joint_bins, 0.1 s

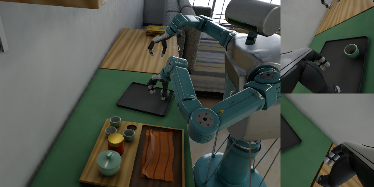R joints 113 68 -83 125 -111 80 -122, 531 -280 151, 0 0 -100, 100 0 0, 39, tips 15 20 125, 21 74 125, 4 74 125. L joints 84 36 -62 119 64 -78 27, 510 65 85, 0 0 -100, -67 74 1, 58, tips 15 -10 124, 21 -83 125, 4 -83 126. Torso joints 156. Base. Camera 539 1007 659, 5 -85 -52, -99 -10 6

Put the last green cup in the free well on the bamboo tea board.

128 128 128 128 128 128 128 104 128 128 128 128 128 128 128 128 128 129 115 124 128 120 123 139 153 128 128 128 128 128 128 128 128 128 128 128 128 128
